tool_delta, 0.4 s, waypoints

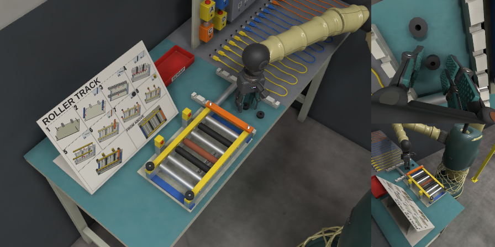R 216 1129 888, -1 100 0, -96 -1 -26, 42. Base. Camera 1151, 0 82 58, 100 0 0

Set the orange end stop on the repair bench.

R505506424501500520500 B500500500
